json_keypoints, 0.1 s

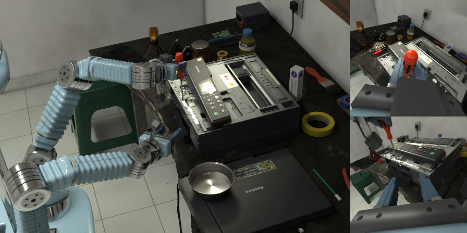R 511 3 164, 57 79 -24, 81 -59 0, 48. L 588 208 272, 61 70 -38, 75 -66 -1, 24. Camera 338 -1365 1298, 11 78 -62, 98 -19 -7
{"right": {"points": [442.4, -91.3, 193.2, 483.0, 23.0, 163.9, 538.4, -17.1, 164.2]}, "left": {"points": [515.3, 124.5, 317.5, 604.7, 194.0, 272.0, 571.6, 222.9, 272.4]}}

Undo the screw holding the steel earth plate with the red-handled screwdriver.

{"right": {"points": [442.7, -91.7, 193.0, 483.2, 22.7, 163.7, 538.7, -17.4, 164.0]}, "left": {"points": [530.1, 115.6, 317.1, 599.1, 202.8, 270.9, 582.1, 213.9, 270.9]}}
